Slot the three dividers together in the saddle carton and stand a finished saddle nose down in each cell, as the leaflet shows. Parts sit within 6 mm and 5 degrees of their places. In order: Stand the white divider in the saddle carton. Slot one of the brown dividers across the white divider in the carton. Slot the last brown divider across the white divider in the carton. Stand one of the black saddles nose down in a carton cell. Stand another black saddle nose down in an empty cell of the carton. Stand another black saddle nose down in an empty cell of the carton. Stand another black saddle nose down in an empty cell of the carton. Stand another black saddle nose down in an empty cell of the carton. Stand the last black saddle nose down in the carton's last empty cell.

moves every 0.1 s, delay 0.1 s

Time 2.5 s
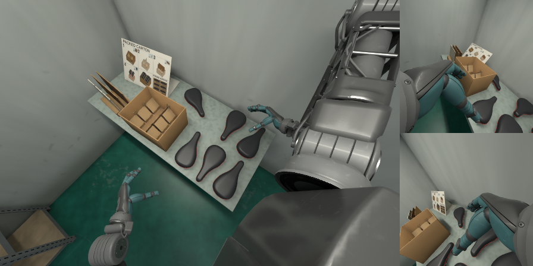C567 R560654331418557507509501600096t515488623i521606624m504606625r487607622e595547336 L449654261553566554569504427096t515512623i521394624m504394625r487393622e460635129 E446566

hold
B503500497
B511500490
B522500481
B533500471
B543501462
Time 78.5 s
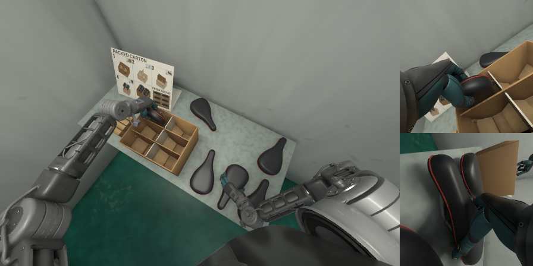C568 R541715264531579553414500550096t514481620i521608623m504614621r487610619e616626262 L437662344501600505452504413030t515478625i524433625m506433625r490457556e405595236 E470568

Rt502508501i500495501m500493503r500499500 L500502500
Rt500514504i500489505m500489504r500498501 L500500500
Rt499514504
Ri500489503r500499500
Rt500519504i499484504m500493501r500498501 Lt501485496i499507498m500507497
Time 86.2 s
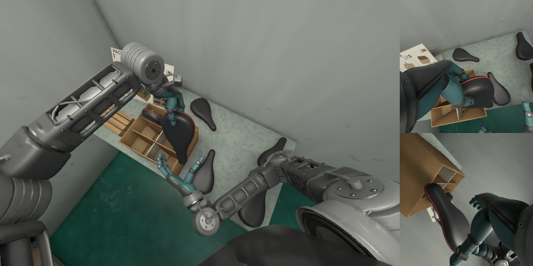C568 R482632284508500600402520508096t516473615i521620615m504621616r487620613e581637278 L474617317503584446474448419029t514479625i526435625m505434625r490458556e413566250 E470568

R535514539489495500500 L481487528510504499500
R535516541489495500500 L482486526511505499500e499494500
R534518541488495500500 L484485524512506499500e497493498
R531520543488495500500 L488484520514506499500
R527522544487494500500 L492484513515506499500
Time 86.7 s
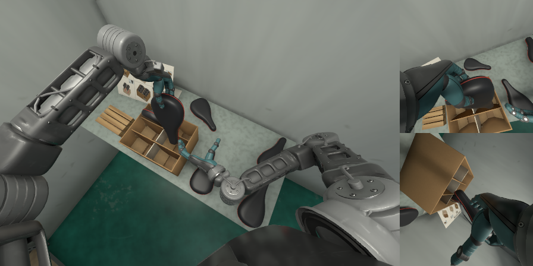C568 R500642304498520598402521494096t515473615i521620615m504621616r487621613e610615290 L465610331500593463466466412029t514479624i526435625m505434625r490458556e412564249 E470568

R524524544487494500500 L499483504515506499500t507459483i494523491r500499500
R523525544487494500500 L506483496515507499500
R520527545486494500500 L511484488515506499500
R516529545486494500500 L514486483513506499500
R511531545486494500500 L514488483510505499500
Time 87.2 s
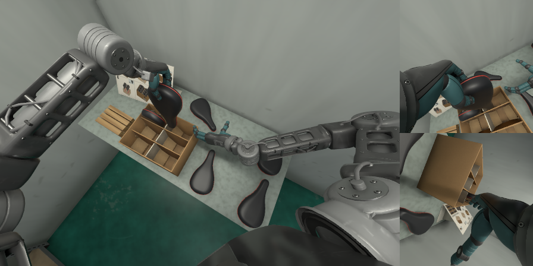C568 R511656327488543590404518479096t515473615i521620615m504621616r487621613e623593293 L467603331500600491456491411029t517478624i522434626m505435625r490457556e402564241 E470568

R508532545486494500500 L511492487507503499500e490498490
R504533545486493500500 L507495492504502500500
R500534543485493501500 Lt502459483
R496532540486494501500 L500498500500500500500
R492528535489495501500
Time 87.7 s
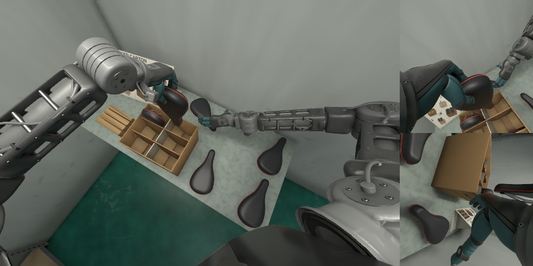C568 R514675350478564574407510464096t515473615i521620615m504621616r487621613e616591301 L471600326500600500451500413029t517478624i522434626m504435625r490457556e399563239 E470568

R490527532490496500500
R490529532489496500500
R490530536489496500500
R492525531491496500500e452501521 Lt502459483m501517492
R495517521494497499500e467505511
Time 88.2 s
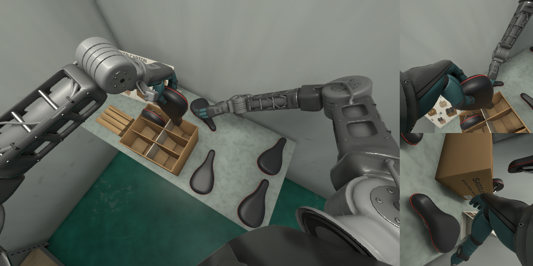C568 R509691367472577558411501455096t515473615i521620615m504621616r487621613e592588317 L471600327500600500452500412029t516478624i522434626m504435625r490457556e399563239 E470568

R499510509
R500504503499500499500
R500501500499500500500
hold
hold
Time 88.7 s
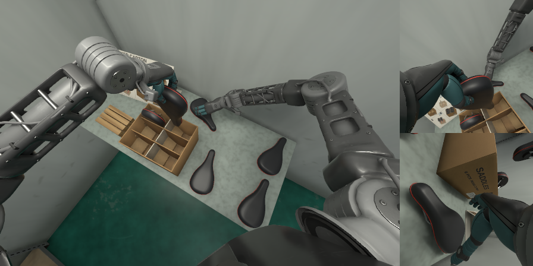C568 R508694371471579554412499453096t515473615i521620615m504621616r487621613e587589318 L471599326500600500452500412029t514478624i522434626m506434625r490457556e399563239 E470568

L500505500
L500511501t501465487i499520493m500515494
L500510501t501469490i499518494m500513495
L500504500t501472492i499516495m500512496
Lt503475493m499512496
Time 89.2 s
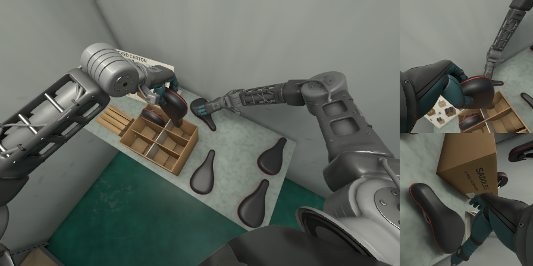C568 R508694371471579554412500453096t515473615i521620615m504621616r487621613e587589318 L471603327500600500452500412029t512478624i523434626m507433626r490457556e399565239 E470568

Lt503477494i499515496
Lt504477494i499514496m499511496
Lt504478494i498513496
R500501501 Lm500510496
R499505502 Lt504479495
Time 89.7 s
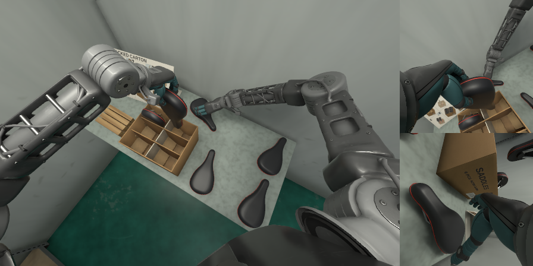C568 R508694371471579554412500453096t515473615i521620615m504621616r487621613e587589318 L471603327500600500452500412030t512479624i524435626m506433626r490457556e399565238 E470568

R497510503 Li498512496
R495517504501500500500 Lt504479495m499509497
R494523507 Lt504479495
R494527508
R494528508 Lt504479495
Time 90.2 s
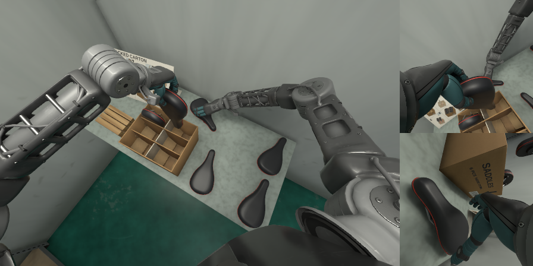C568 R505704374471579554412500453096t515473615i521620615m504621616r487621613e579598317 L471603326500600500452500412030t513479624i524435626m506434626r490457556e399565238 E470568

R495527508
R497525507
R498519505
R498512503
R499505502
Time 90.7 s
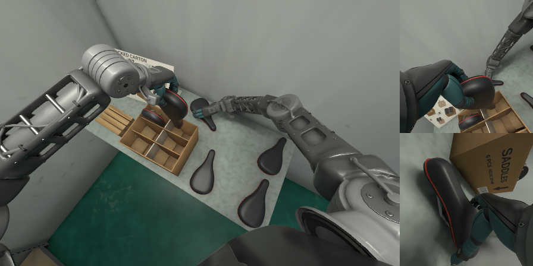C568 R504715377471579554412500453096t515473615i521620615m504621616r487621613e567609312 L471603327500600500452500412030t514479624i524434626m506434626r490457556e399565238 E470568

hold
R500500501
hold
hold
hold
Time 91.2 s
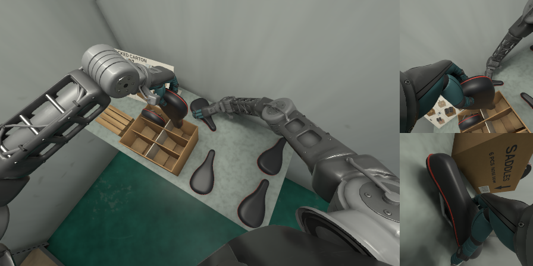C568 R503716377471579554412500453096t515473615i521620615m504621616r487621613e566610312 L471603327500600500452500412030t514479624i524434626m506434626r490457556e399565238 E470568

hold
L500503500501499500500
L500509500
L500518500502498500500
L500525501503498500500e498510498
L500533501e498513497
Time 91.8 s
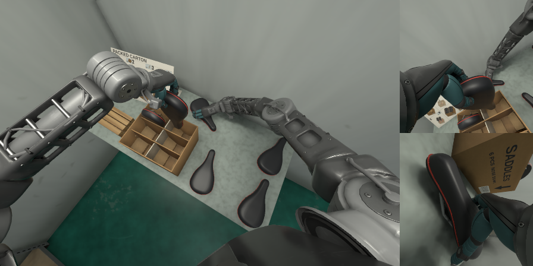C568 R503715377471579554412500453096t515473615i521620615m504621616r487621613e566610312 L471609327500600502454502411030t514479624i524434626m506434626r490457556e398568238 E470568

L500539501501499500500e499518497
R500500500 L500544501e501519499
L500547500e502521499
L500547500e503522499
L500546501e504522499
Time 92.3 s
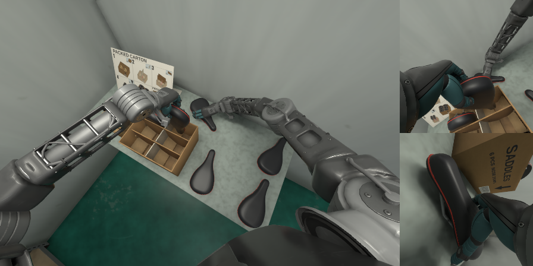C568 R504716377471579554412500453096t515473615i521620615m504621616r487621613e566610312 L471631327500600503455503411030t514479624i524434626m506434626r490457556e399579237 E470568

L500545501e505522499
L500543500e506522499
L500537500e505519498
L500530500e505515499
L500519501e503507500
